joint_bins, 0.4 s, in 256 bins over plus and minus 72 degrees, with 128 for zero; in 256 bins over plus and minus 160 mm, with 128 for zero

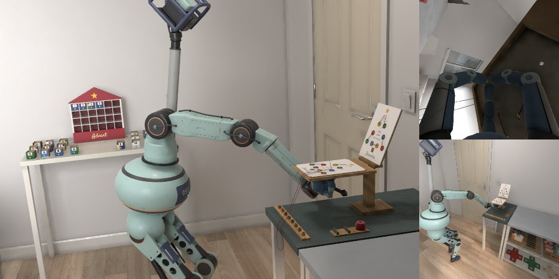R joints 2 80 45 -125 91 139, 709 -227 947, 37 -83 42, -15 39 91, 10, tips 0 -13 133, 11 6 132, -11 7 133. Torso joints 248. Base. Camera 901 -1901 1517, -34 91 -24, 94 34 -7

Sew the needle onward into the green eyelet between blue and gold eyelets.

130 130 122 127 125 126 19 128 128 128 128 128 128 128 128 128 128 128 128 128
